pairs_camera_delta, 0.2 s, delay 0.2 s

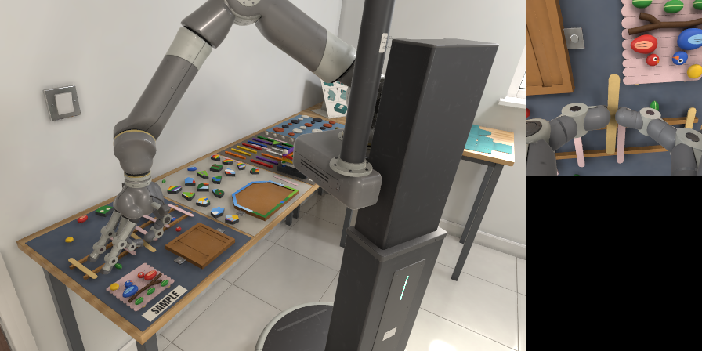R -308 174 874, -8 90 42, -63 28 -72, 5, tips 0 -17 158, 30 116 164, 0 11 160, -30 115 165. Base. Camera 1414, 4 -89 -45

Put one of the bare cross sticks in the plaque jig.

position x=+104 y=-18 z=+48 rotation rx=+0.8 ry=-2.6 rz=-2.4 grip=-3 thumb thumb_x=+0 thumb_y=+1 thumb_z=+0 index index_x=+0 index_y=+0 index_z=+0 middle middle_x=+0 middle_y=-1 middle_z=+0 ring ring_x=+0 ring_y=+4 ring_z=-4 | base forward=+0 left=+0 turn_left=+0.0
